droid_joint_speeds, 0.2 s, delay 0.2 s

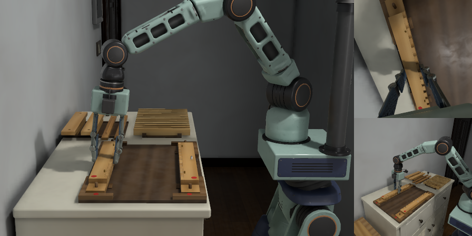R joints -37 35 -23 85 13 57 102, 572 202 40, 11 0 -99, -99 -1 -11, 45. Torso joints 409. Base. Camera 397 1505 480, -1 -97 -25, -100 1 1

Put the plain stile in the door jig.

[-0.01, -0.01, 0.00, 0.01, 0.00, 0.00, 0.01, 0.77, 0.000, 0.000, 0.000, 0.00]
